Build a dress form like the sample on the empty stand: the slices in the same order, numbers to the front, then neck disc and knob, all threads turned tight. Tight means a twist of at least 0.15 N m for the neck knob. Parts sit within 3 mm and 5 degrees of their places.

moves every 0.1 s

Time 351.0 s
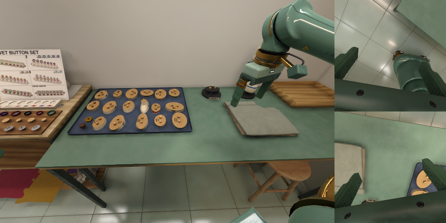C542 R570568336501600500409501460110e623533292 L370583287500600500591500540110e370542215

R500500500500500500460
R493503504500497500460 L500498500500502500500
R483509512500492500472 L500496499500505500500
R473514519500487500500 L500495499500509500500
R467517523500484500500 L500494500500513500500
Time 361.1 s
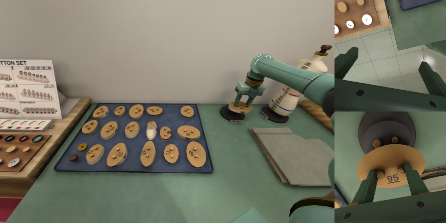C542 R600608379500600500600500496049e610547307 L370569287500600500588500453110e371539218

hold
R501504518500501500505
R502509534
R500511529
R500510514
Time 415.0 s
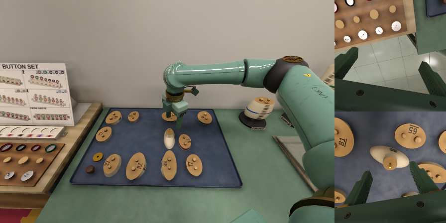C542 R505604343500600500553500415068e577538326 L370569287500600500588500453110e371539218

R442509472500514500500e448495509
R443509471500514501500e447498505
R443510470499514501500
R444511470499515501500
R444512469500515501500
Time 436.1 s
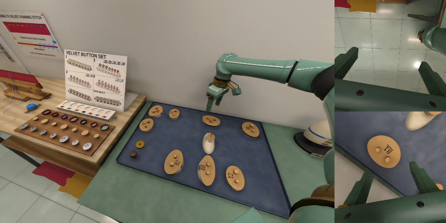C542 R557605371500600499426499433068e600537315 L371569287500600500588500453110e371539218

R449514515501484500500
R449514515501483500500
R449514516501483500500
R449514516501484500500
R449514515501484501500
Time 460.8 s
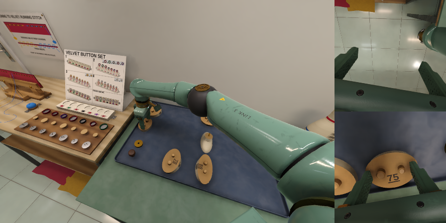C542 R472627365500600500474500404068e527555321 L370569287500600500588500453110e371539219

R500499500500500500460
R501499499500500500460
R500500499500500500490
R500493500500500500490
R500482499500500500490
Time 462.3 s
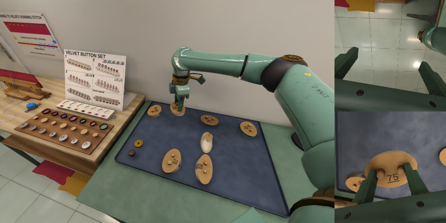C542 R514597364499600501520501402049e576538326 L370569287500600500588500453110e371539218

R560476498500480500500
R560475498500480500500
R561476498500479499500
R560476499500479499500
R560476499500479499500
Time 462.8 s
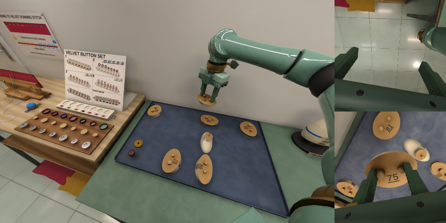C542 R546584363499600501555501416049e600536315 L370569287500600500588500453110e371539218

R560476498500479499500
R560475498500479500500
R560476498500480500500
R554478498500481499500
R543483499500482499500
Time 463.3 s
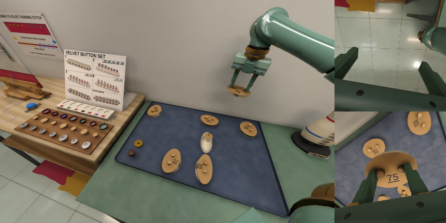C542 R579571363499600501583501445049e614536304 L370569287500600500588500453110e371539219

R528489499500487499500
R513494499
R504498499500498500500
R501500500
R500500500500500500500
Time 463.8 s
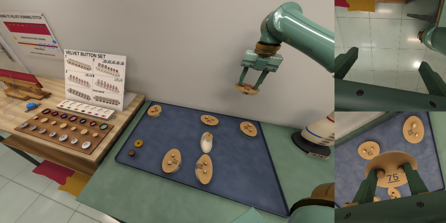C542 R584569363499600501588501453049e616536302 L370569287500600500588500453110e371539218

B499499496
B497495483
B493490465
B489485450
B487482441
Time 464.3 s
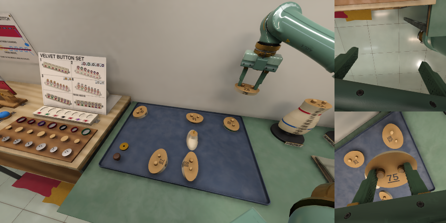C542 R584569363500600501588500452049e613536304 L371569287500600500588500453110e369539215

B487481438
B488483441
B489486451
R499499499 B492490465
B497495483
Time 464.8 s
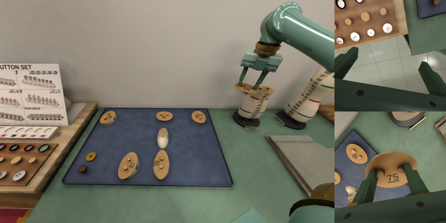C542 R584569363499600501588501452049e614536303 L370569287500600500588500453110e370539218

hold
hold
hold
hold
hold
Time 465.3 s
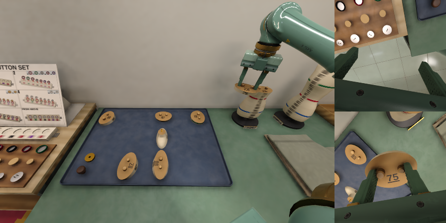C542 R584569363500600501588501452049e616536302 L370569287500600500588500453110e370539219

hold
R513499506500495500500
R528499513500489500500
R538500518500485500500
R542500520501483499500
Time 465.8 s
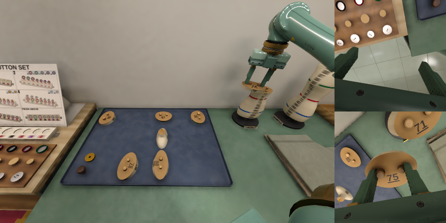C542 R596569369499600499595501468049e615536303 L370569287500600500588500453110e371539218

R543500522501482499500
R543499521501481499500
R537499518502483499500
R528500513502486499500
R515500506501491499500
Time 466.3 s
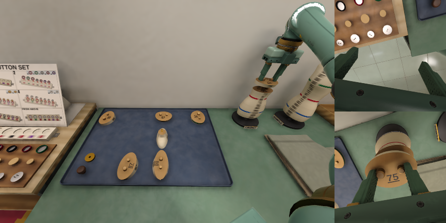C542 R613569377499600500600501495049e609536309 L370569287500600500588500453110e371539218

R505499502
hold
hold
R500507499500501500504
R501514499
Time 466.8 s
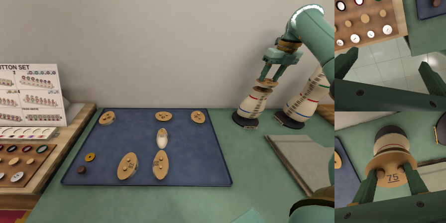C542 R615571378500600500600500497049e608537309 L370569287500600500588500453110e371539219

R501514499
R500510499
R499507499
R499505499
R500503499
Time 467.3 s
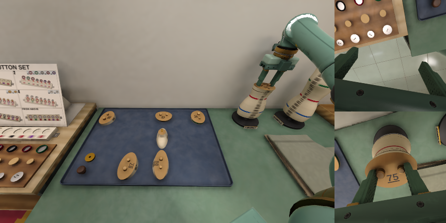C542 R615576378500600500600500497049e610539308 L370569287500600500588500453110e371539218

R501503500
hold
hold
hold
R500501499500500500519
hold
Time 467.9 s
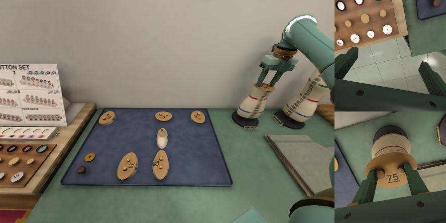C542 R615576378500600500600500497057e610539308 L370569287500600500588500453110e371539219

hold
hold
R500490500
R500473500
R492469500500505500500
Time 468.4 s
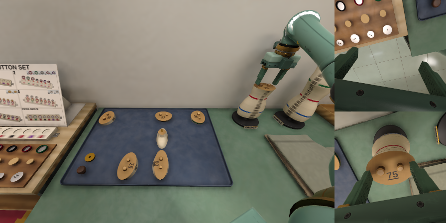C542 R615572378500600500600500497068e609537309 L370569287500600500588500453110e371539218

R480481500500514500500
R468494501499522500500
R459502501499528500500
R454505501499531500500e497495501
R453506501499532500500e493495505
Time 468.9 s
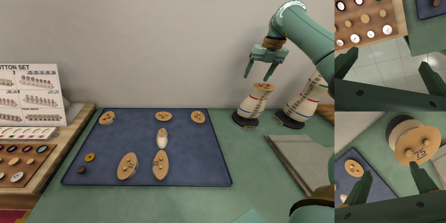C542 R597568378501600500590499457068e607535310 L370569287500600500588500453110e371539218

R454508501500532501500
R454512501500531501500
R456515501499531501500
R458519501499532500500
R458521502500532500500
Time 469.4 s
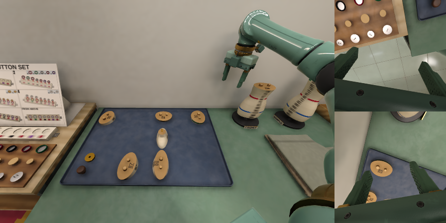C542 R575574379500600500556500417068e601534314 L371569287500600500588500453110e371539218

R458522502500532501500
R459522501500531501500
R459522501500531500500
R459522501500532500500
R459522501500532501500
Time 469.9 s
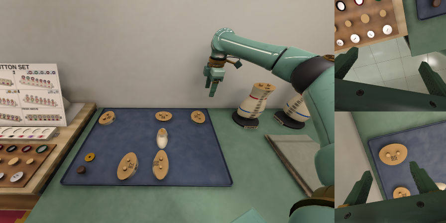C542 R551587380501600500494500400068e591536320 L371569287500600500588500453110e371539218

R459521501500531501500
R459521501500531500500
R458522501500531500500e468501510
R458522501500531501500
R459521501500532501500
